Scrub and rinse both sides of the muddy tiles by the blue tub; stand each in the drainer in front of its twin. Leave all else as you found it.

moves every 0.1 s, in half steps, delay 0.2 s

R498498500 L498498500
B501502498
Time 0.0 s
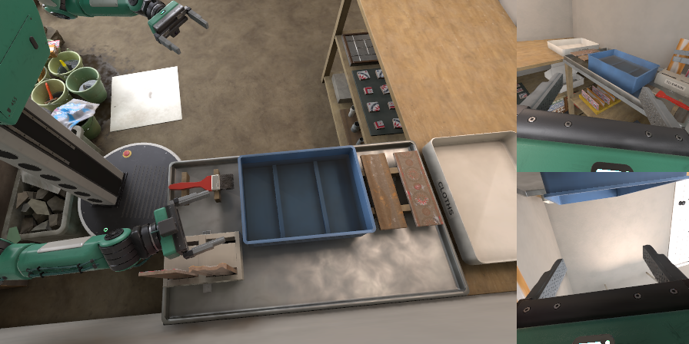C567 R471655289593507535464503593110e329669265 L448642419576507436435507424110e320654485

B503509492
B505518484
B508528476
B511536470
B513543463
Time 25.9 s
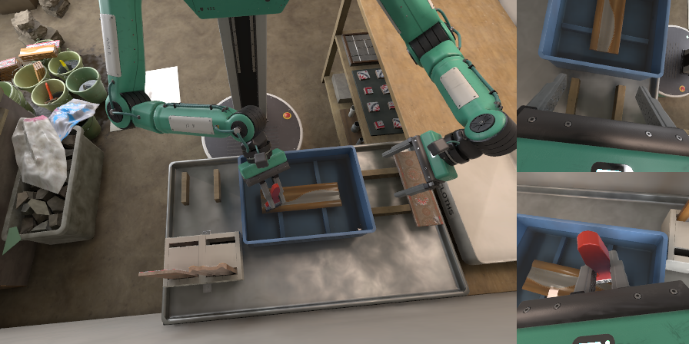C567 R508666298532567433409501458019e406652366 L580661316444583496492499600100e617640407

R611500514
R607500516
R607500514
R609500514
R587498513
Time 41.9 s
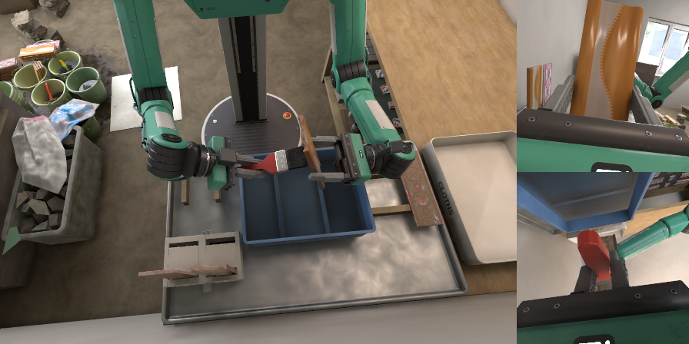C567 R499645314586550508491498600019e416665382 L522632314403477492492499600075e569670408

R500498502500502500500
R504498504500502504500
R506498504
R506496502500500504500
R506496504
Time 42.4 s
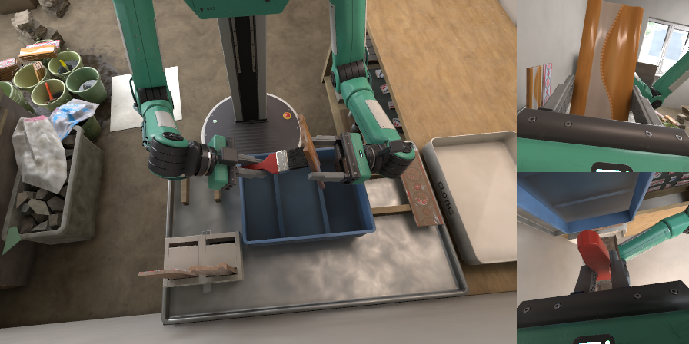C567 R500645314585551508492498600019e416665381 L522632315403477492492499600075e569670408

R506496504
R504496504
R498498502
hold
hold
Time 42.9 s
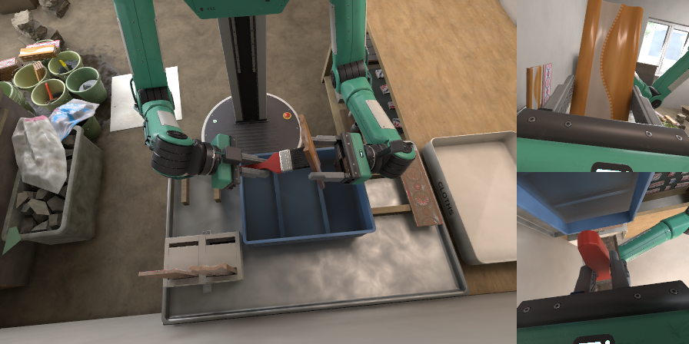C567 R501645314585553508492498600019e417664380 L522632315403476492492499600075e569670408

hold
hold
hold
R508520504
R516546505
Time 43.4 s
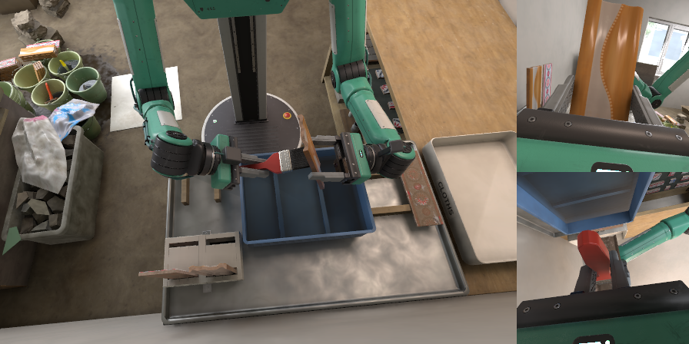C567 R501645314585552508492498600019e417664380 L522632315403477492492499600075e569670408

R524566509
R527580513
R529584513
R526576511
R516544507
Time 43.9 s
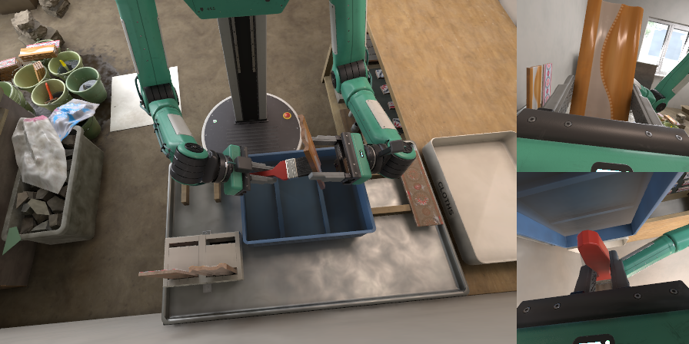C567 R506659316585552508492497600019e419667386 L522632315403477492492499600075e569670408

R504514506
hold
hold
R503496472
R504490448
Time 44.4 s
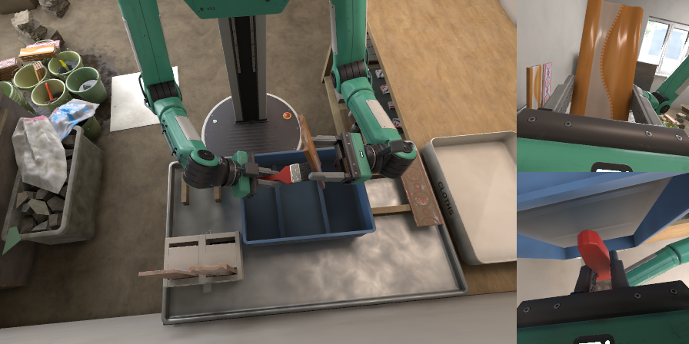C567 R509670317585552508492497600019e420669391 L522632315403477492492499600075e569670408

R492460460
R476426489
R468406505
R466404509
R468402505
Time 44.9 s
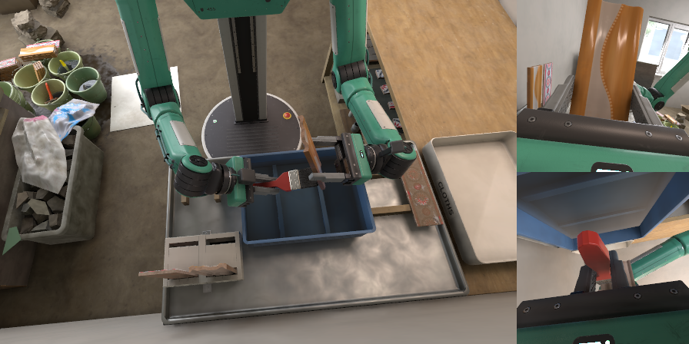C567 R506660310584553508492498600019e420665383 L522632314403477492492499600075e569670408

R468400499
R470400493
R470404491
R470404491
R474414495
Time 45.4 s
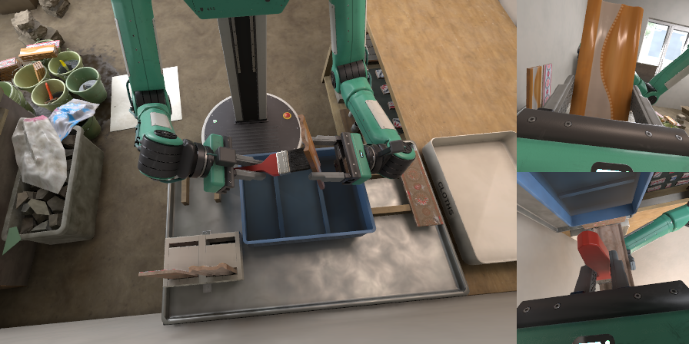C567 R498634309585553508492498600019e417660374 L522632314403476492492499600075e569670408

R484444497
R494478500
hold
hold
R497498532
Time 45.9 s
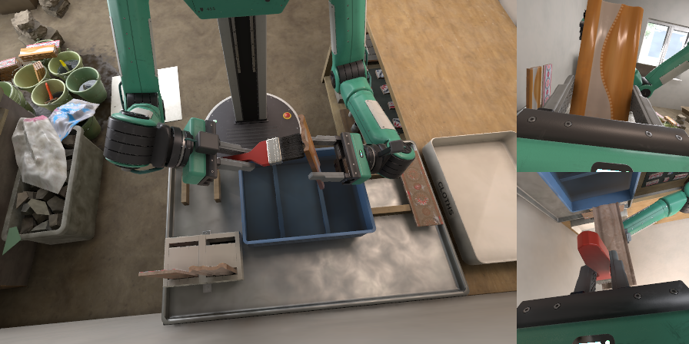C567 R494620308585553508492498600019e416653365 L522632315403476492492499600075e569670408

R496504556
R508536542
R523570513500500500500
R530588499
R530590497
